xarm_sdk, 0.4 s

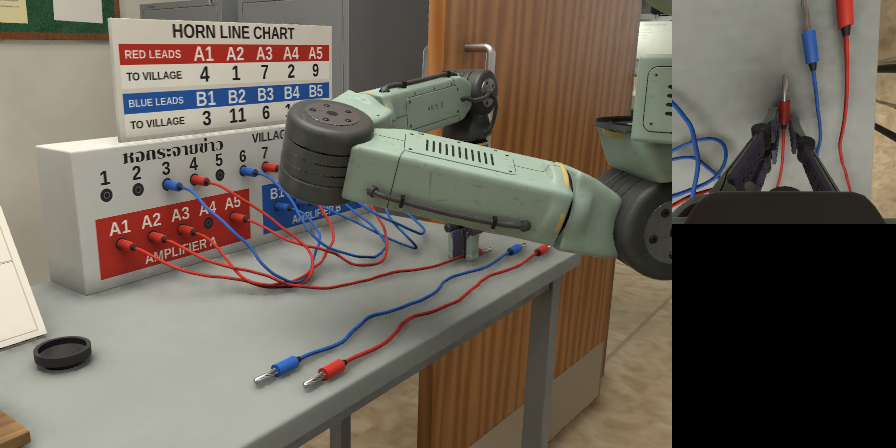R 532 -155 19, -1 -5 -100, -97 22 0, 12. Base. Camera 31 767 324, 62 -74 -25, -77 -64 -1
arm.set_servo_cartesian([532.2, -154.8, 19.2, -180.0, -3.0, -102.9])
arm.set_gripper_position(86)
base.move(0.0, 0.0, 0.0)

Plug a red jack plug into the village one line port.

arm.set_servo_cartesian([535.1, -148.3, 37.2, -180.0, -3.0, -101.9])
arm.set_gripper_position(2)
